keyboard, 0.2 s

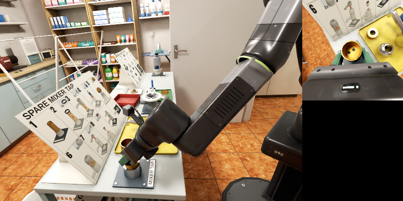R -98 365 358, -52 78 33, 54 0 84, 54. Camera 1308, -3 45 89, 100 8 0

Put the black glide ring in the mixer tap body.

> f14 s1 x10
